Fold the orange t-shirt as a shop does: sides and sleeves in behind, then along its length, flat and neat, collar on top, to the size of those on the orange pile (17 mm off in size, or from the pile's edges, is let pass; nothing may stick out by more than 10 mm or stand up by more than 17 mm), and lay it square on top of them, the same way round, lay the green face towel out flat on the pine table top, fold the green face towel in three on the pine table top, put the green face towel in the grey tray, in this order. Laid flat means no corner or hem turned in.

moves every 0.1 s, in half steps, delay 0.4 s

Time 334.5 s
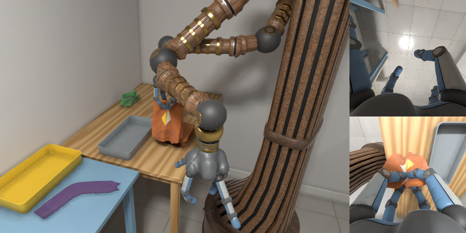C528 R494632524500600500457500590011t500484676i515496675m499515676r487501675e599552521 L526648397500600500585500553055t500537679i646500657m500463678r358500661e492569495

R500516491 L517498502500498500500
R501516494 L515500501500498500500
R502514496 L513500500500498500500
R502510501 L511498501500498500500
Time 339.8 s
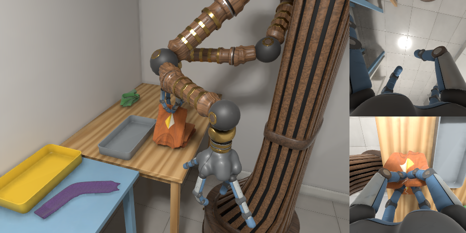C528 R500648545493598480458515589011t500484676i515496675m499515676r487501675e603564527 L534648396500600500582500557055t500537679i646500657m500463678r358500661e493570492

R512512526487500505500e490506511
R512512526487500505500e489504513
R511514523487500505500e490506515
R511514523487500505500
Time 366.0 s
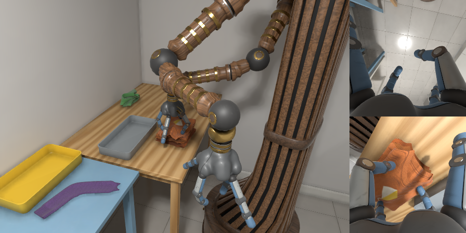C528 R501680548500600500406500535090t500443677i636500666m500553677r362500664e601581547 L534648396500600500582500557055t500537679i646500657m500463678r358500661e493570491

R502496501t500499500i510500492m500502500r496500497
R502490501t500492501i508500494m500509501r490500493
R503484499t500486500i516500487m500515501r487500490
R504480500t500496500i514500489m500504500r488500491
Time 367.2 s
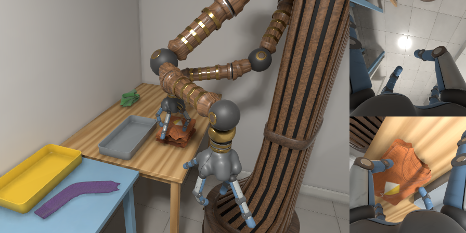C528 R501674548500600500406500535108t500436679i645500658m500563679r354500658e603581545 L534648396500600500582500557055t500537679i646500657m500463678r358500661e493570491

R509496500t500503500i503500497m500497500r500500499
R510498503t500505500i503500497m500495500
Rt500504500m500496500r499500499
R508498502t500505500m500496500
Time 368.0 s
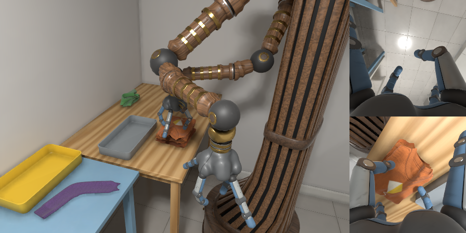C528 R503673549500600500406500534097t500442679i643500661m500558679r358500661e606582545 L534648396500600500582500557055t500537679i646500657m500463678r358500661e493570491

Rt500499501i504500496m500501501r495500496
R504506502i502500498
R504516502r497500497
R502520501
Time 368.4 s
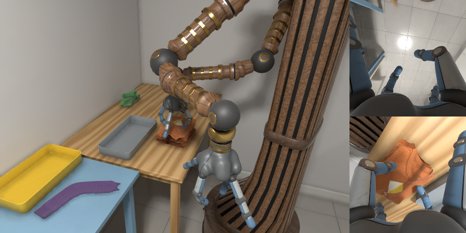C528 R504673549500600500406500535086t500447678i642500661m500552678r357500661e606582545 L534648396500600500582500557055t500537679i646500657m500463678r358500661e493570492

R503520499
R503516499
R502512501
R503508499
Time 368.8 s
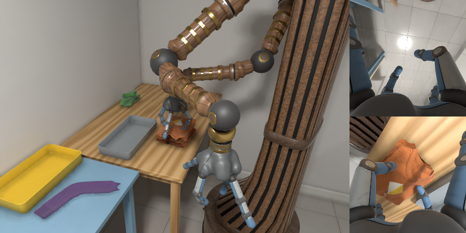C528 R504674549501600500406501535087t500446679i646500658m500553679r354500657e606582545 L534648396500600500582500557055t500537679i646500657m500463678r358500661e493570492

R504508500
R504508502m500501500
R502508501
R503508499
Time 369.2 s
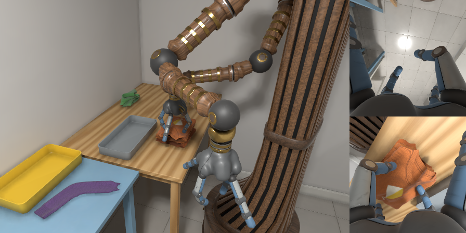C528 R504679549501600500406501535087t500446679i646500657m500553679r354500657e605583547 L534648396500600500582500557055t500537679i646500657m500463678r358500661e493570491

R504508500
Rm501503501
hold
Rm502503501
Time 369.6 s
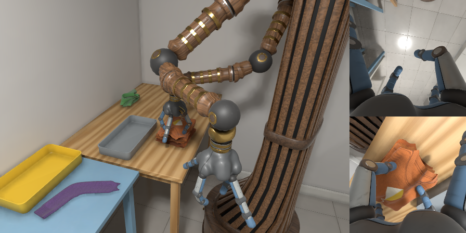C528 R504680549500600500406500535086t500446679i646500657m499552678r354500657e605583547 L534648396500600500582500557055t500537679i646500657m500463678r358500661e493570491

hold
Rm502504502
hold
Rt500499500m502506502
Rt500498500m502507502
R502506501
Rt500495500m502510502
R502506501m502511502
Rt500495500
Rm502512502
Rt500496501m502514502
R501506503m502514502
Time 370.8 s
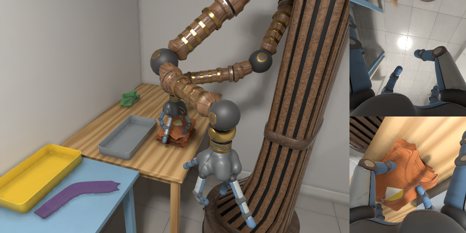C528 R504680549500600500406500535088t500445678i646500657m500553678r354500657e605583547 L534648396500600500582500557055t500537679i646500657m500463678r358500661e493570492

Rt500494501m502516502
Rm501516502
hold
R502506501t500495500m500514501
Rt500495500m500514501
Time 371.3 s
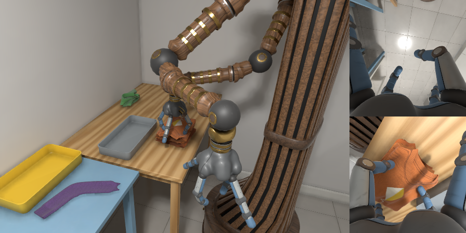C528 R503680549500600500406500535098t500440679i646500657m501557678r354500657e605583547 L534648396500600500582500557055t500537679i646500657m500463678r358500661e493570492

Rt500494500m500514501
R501504503m500513501
Rt500493500m500513500
R502506501m500512500
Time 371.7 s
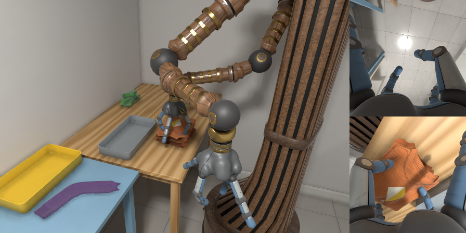C528 R503680549500600500406499535107t500437679i646500657m501564679r354500657e604583547 L534648396500600500582500557055t500537679i646500657m500463678r358500661e493570492

Rt500492500m499512500
hold
R501504503t500493501m499511501
Rm500510501
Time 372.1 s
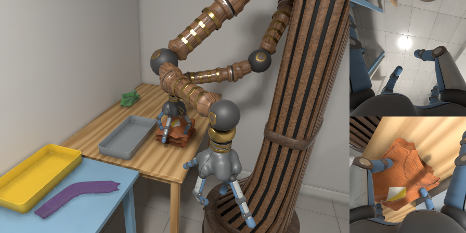C528 R503681549500600500406500535115t500434678i646500657m501569679r354500657e604582548 L534648396500600500582500557055t500537679i646500657m500463678r358500661e493570492

Rt500502500i499500501m500498500r501500501
Rt500508499i494500505m500490499r506500505
Rt500512499i493500506m500484498r507500506
Rt500508500i492500506m500488499r508500506
Rt500507500i492500506m500491500r508500506
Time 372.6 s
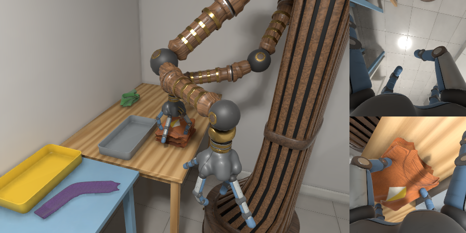C528 R502681549500600500406500534119t500431678i646500657m500570679r354500657e603582548 L534648396500600500582500557055t500537679i646500657m500463678r358500661e493570492

Ri492500506r508500506
Ri492500505m500497500r508500505
Rt500502500i492500505m500498500r508500505
Ri497500502r503500502
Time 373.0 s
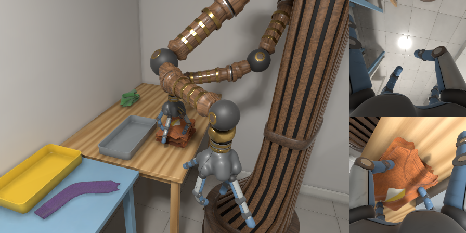C528 R502681549500600500406500534099t500440678i639500663m500559677r360500663e603582548 L534648396500600500582500557055t500537679i646500657m500463678r358500661e493570492

Ri503500498m500499501r497500499
Rt500501501i507500496m500500501r494500496
Ri508500495r494500496
Ri507500495r494500495
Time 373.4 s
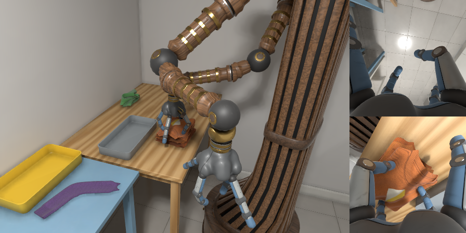C528 R502681549500600500406500535095t500443678i630500669m500557678r369500669e603582548 L534648396500600500582500557055t500537679i646500657m500463678r358500661e493570491

Ri505500496r494500496
Ri504500497r495500496
Ri503500497
Ri502500498r497500497
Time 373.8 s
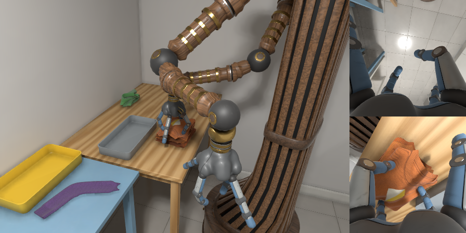C528 R502681549500600500406500534096t500443679i635500666m500558678r366500667e603582548 L534648396500600500582500557055t500537679i646500657m500463678r358500661e493570492

Ri502500498
hold
Ri502500499
hold
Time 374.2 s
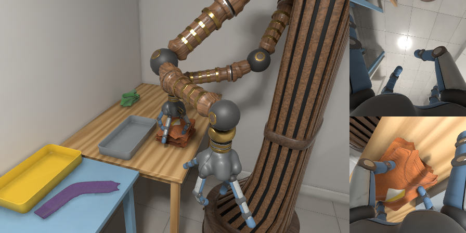C528 R502681549500600500406500534096t500443679i640500662m500558678r361500664e603582548 L534648396500600500582500557055t500537679i646500657m500463678r358500661e493570492

hold
Ri501500499
hold
hold
hold
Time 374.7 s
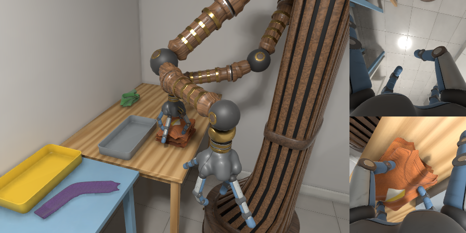C528 R502681549500600500406500534096t500443679i644500660m500558678r361500663e603582548 L534648396500600500582500557055t500537679i646500657m500463678r358500661e493570492

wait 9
R504496502t500499500i503500497m500501500r497500497
R504492500t500494500m500506501
R504486500t500489500i504500496m500511500r497500497
R504478502t500488500m500512500
R504472502t500491500
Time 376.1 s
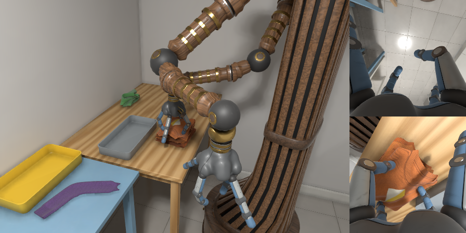C528 R502680549500600500406500534096t500443679i642500661m500558678r361500663e603582548 L534648396500600500582500557055t500537679i646500657m500463678r358500661e493570492

R504470500t500496500
R506468501
R508466502r494500495
R515464501
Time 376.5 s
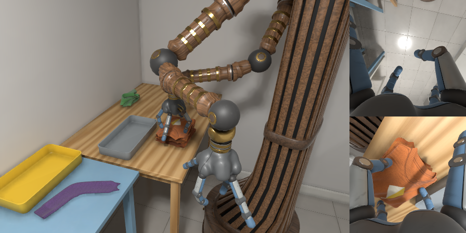C528 R502677549500600500406500535118t500431679i642500661m500569679r363500665e604582547 L534648396500600500582500557055t500537679i646500657m500463678r358500661e493570491

R522464500
R530466501500500500500r495500496
R535466501r495500496e527504486
R535468501r495500496
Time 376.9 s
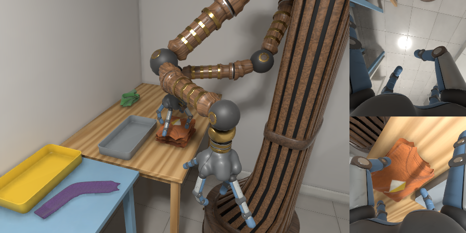C528 R503670549500600500406500534122t500429679i642500661m500571679r362500665e606582545 L534648396500600500582500557055t500537679i646500657m500463678r358500661e493570491

R535472501r496500496
R530478501e522520515
R524482501e517528535
R517490502e507518528
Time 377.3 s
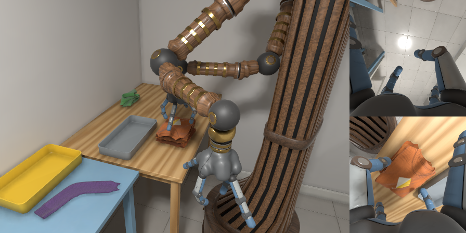C528 R510662549500600500406500535122t500429679i642500661m500571679r358500661e613584543 L534648396500600500582500557055t500537679i646500657m500463678r358500661e493570491

hold
hold
hold
Rt500501500i504500496r500500501
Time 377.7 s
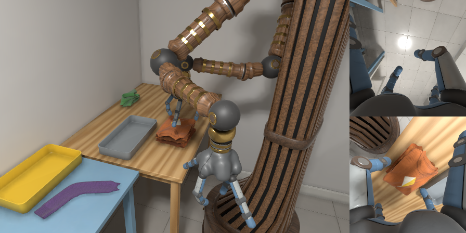C528 R515657550500600500406500534122t500429679i642500661m500571679r355500658e620589546 L534648396500600500582500557055t500537679i646500657m500463678r358500661e493570492

Rt500510503i491501507m500494503r509501507
Rt500539505i459502524m499483509r548502528
Rt500565499i426504529m499469510r585503533
Rt500580482i406504518m499468507r586503521
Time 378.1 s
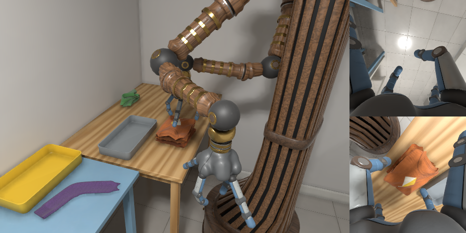C528 R515657550500600500406500534122t500429679i642500661m500571679r354500658e620590548 L534648396500600500582500557055t500537679i646500657m500463678r358500661e493570492

Rt500562475i434503506m500477502r563502505
Rt500532481m500489500r531501498
Rt500510492i497501500m500493499r506500499
Rt500498501i464498484m500457481r539498483
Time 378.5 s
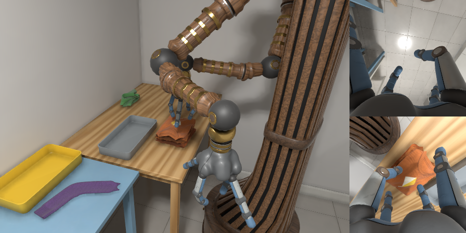C528 R515657550500600500406500534072t500466685i603502684m500558687r401502686e620590548 L534648396500600500582500557055t500537679i646500657m500463678r358500661e493570492

Rt500488505i424495419m500420413r576496416
Rt500476505i448496357m501451352r549498352
Rt500472501i500497349m501485341r495500347
Rt500478501i502501350r494505348
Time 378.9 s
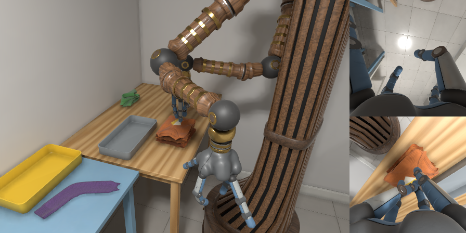C528 R515657550500600500406500534000t500526662i532505690m499534689r470503690e620590548 L534648396500600500582500557055t500537679i646500657m500463678r358500661e493570492

Rt500483506i507502356m502497349r488515355
Rt500486511i510506361m505504355r487517358
Rt500487514i512503365m515514368r482517359
R500500500t500486517i513503367m515514367r482515360
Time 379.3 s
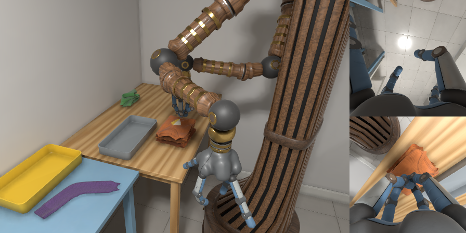C528 R515657550500600500406500534000t500510657i502500672m498512678r501488669e620590548 L534648396500600500582500557055t500537679i646500657m500463678r358500661e493570492

R492504498t500487517i514502368m514516370r481516361
R483508498t500486519i515502370m515515369r481514362e476496508
R475514497t500485520i516501371m514517371r481514363e470498517
R471520495t500484521m515516370r481512364e464492509
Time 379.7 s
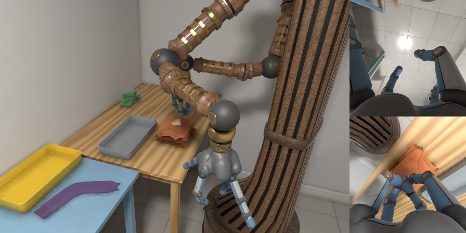C528 R515657550500600500406500534000t500505642i498499660m486498657r503485663e620590548 L534648396500600500582500557055t500537679i646500657m500463678r358500661e493570492

R469524494t500484521i517500372m514518372r481512365
R469526494t500484522i518499373m514516370r481511365
R473530496t500483522m513519372r481511366
R479534497t500483522m513517371r481509366
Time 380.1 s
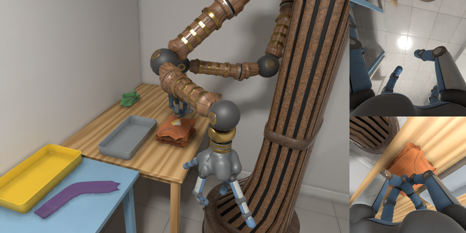C528 R510660549501600500406501534000t500504638i498500656m486499655r504486660e616589549 L534648396500600500582500557055t500537679i646500657m500463678r358500661e493570492

R483536498t500483522m512518373r481510367
R487536498t500483522m512516371r481509367
R491536500t500483522m511518373r482510368
R494534499m511516371r482509368
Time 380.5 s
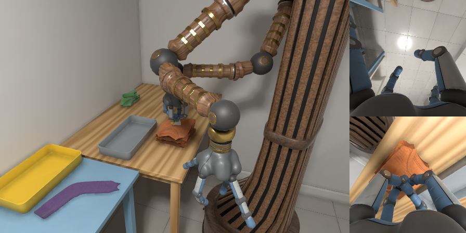C528 R503667548501600500406501535000t500503636i498501655m486499654r504486658e608586550 L534648396500600500582500557055t500537679i646500657m500463678r358500661e493570491

R496528498t500483523m510516373r482510368
R500522500i518498375m510521372r482509369
R502512501m509520372r482511369
Rm510519373r482509369
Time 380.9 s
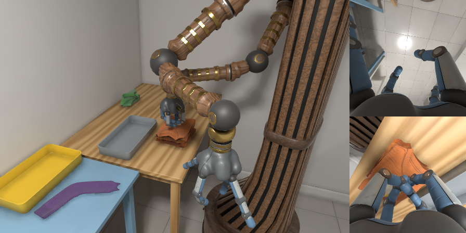C528 R500676548501600500406501535000t500502635i498500654m486499653r505486656e603584552 L534648396500600500582500557055t500537679i646500657m500463678r358500661e493570491

Rt500485525i516498375m510518372r482511369
Rt500487525i515498375m513515373r482511369
Rt500487527i514498375m512513373r482513369
R504502500t500488526i513499375m513513373
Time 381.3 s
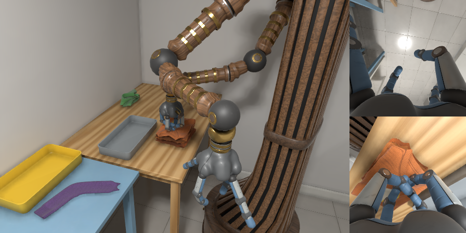C528 R499680547500600500406500535000t500501633i499501654m487499653r505486656e601584553 L534648396500600500582500557055t500537679i646500657m500463678r358500661e493570491

R504506502t500488527m514511372r483515368
R502506501i512499375m514513374r483514368
R503506499t500488528m514514372r483516368
R503506499m515513373r483515368
R504506502i511499375m514512374r483516368
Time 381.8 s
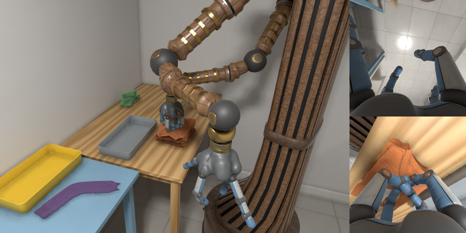C528 R500681547500600500406500534000t500502634i498501653m486499653r504486656e601584553 L534648396500600500582500557055t500537679i646500657m500463678r358500661e493570491

R502506501t500487527m515510373r483515368
R502504501m516509371r474516366
R504502500t500487527i511500374m515509373r464515367
R504502500t500487527i510499374m515513372r462516366
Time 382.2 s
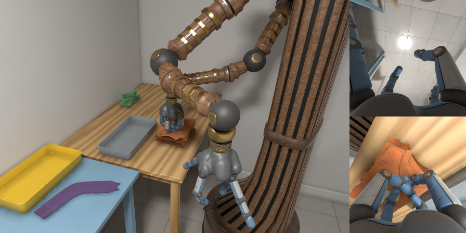C528 R499683547500600500406500534000t500504635i498501654m486500653r504487656e600584554 L534648396500600500582500557055t500537679i646500657m500463678r358500661e493570491

R504504500m516510373r462514366
R502504501t500486527i510500374m515513372r461515366
R502504501t500486527i510499374m515512371r461513366
R503502499m516525369
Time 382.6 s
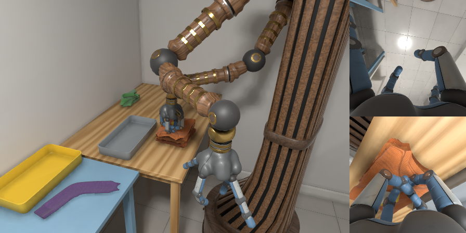C528 R499684547500600500406500534000t500504636i498501654m486500653r504487656e600584554 L534648396500600500582500557055t500537679i646500657m500463678r358500661e493570491

R504504500t500486528i514499373m514531370r461512366
Rt500486527i524501371
R502502501i532499371m513530370r461510366
Rt500486527i531500371m514529368
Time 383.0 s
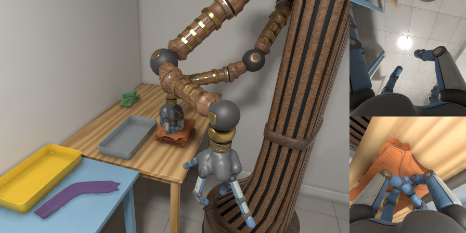C528 R499685547500600500406500534000t500505637i498502654m486500653r504487656e599584555 L534648396500600500582500557055t500537679i646500657m500463678r358500661e493570491

Rm512530370
Ri531501371m512529368r461508366
Rm510530371r461509366
Ri531502371m510529368r461508366
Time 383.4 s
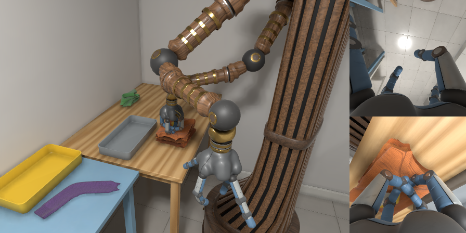C528 R500685547500600500406500534000t500506636i498503654m486501653r504488657e599584555 L534648396500600500582500557055t500537679i646500657m500463678r358500661e493570491

Rm511531370r461507366
Ri531503371m508532370
R502500501
R504486502i531504371m508532371r461506366
R504472502m507530370e504496487
R504462502i519501372m510522368
R503456499i512499373m514511369r474510365
R504458500i510499374m515510373r480514367
R506466505i510498374m515511372r482514367
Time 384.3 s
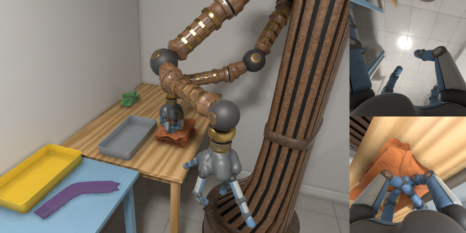C528 R499683547500600500406500534000t500506636i499503654m486501653r504488657e600584555 L534648396500600500582500557055t500537679i646500657m500463678r358500661e493570492

R508476515t500485527m515510373r483514368
R513484524t500484526i511497375r483513368
R517488535t500483527i512498375m513512371
R520492541t500483526i512497375m513507372
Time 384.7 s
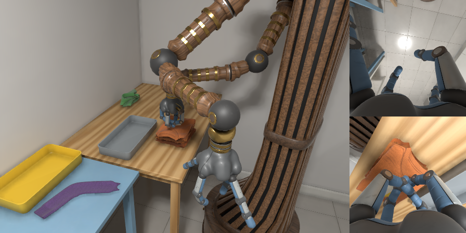C528 R500675548500600500406500534000t500506636i498503654m486501653r504488656e602584552 L534648396500600500582500557055t500537679i646500657m500463678r358500661e493570491

R520494536t500484526i513497375m512513372r483512368
R517498530t500483526i514496375m511513372r484510368
R509498518t500483526i514497375m512509371
Rt500483525i515495375m510511373
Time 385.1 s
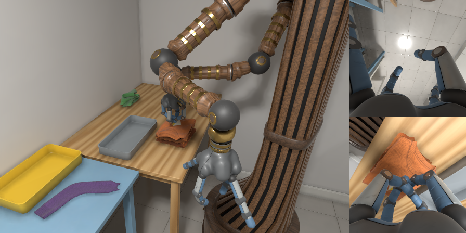C528 R502671554500600500406500535000t500505635i498503654m486501653r504488657e606587553 L534648396500600500582500557055t500537679i646500657m500463678r358500661e493570491

Rt500482525i515496375m511511372r484508368
Ri516495375m509511373
R505498498t500482524i517495375m508511373r484507368
R514500494i517494375m508514371e506498492
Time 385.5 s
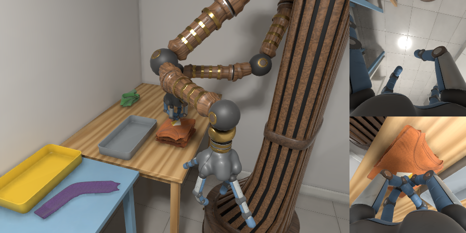C528 R505671559500600500406500534000t500505635i498503654m486501653r504488657e609589555 L534648396500600500582500557055t500537679i646500657m500463678r358500661e493570491

R523502489t500481524i517495375m508509372
R529504485i517494375m508512373
R534506485t500481524i517495375m509510371e525518512
R532510484i517494375m508512374e524522525
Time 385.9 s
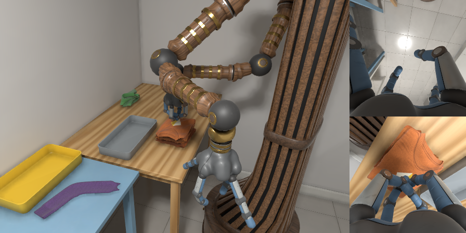C528 R505671558500600500406500534000t500504634i499503654m486501653r505488656e609590555 L534648396500600500582500557055t500537679i646500657m500463678r358500661e493570491

R528516489i517495375m508511372e517520528
R520520492m507513374e508516528
R515524496t500482526m507509374e504512529
R512530497m508511372e500510527
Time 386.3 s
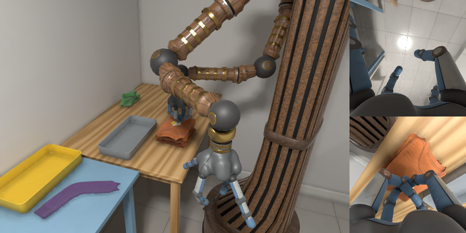C528 R511672555500600500406500535000t500503633i499503653m487501653r505488655e614592556 L534648396500600500582500557055t500537679i646500657m500463678r358500661e493570491

R510532498m508515374e497508525
R505528498m507513374e494504517
R504522500m507514372r483508371e495502511
R502512501t500484528i515495376m509510372r483509370
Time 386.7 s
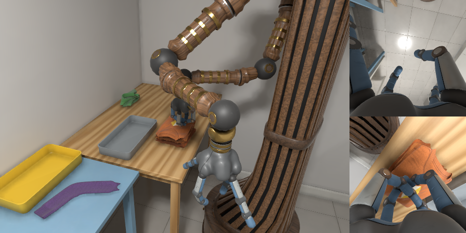C528 R515678554500600500406500535000t500503632i499503653m487501652r506487654e618597563 L534648396500600500582500557055t500537679i646500657m500463678r358500661e493570491

R504502502t500486529i513497376m510513373r483510370
Rt500486530i512496376m510511374r482511370
Rt500487528i512497376m512509372r482512370
R503500499t500487530i511497376m512511374
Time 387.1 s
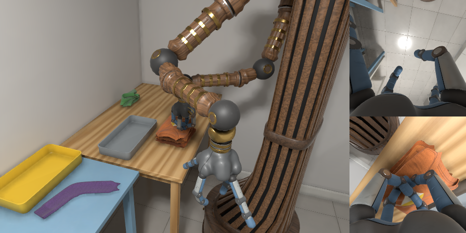C528 R515684553500600500406500534000t500501631i499503653m487501652r505488654e618598567 L534648396500600500582500557055t500537679i646500657m500463678r358500661e493570491

R503504499t500487529i511498376m514509372r482514370
R502506501t500487530i510497376m513511373r482513370
R502506501i510498376m513510374r482514370
R502506501m513521369r472514368
R502506501t500486530i518499373m514529367r462514369
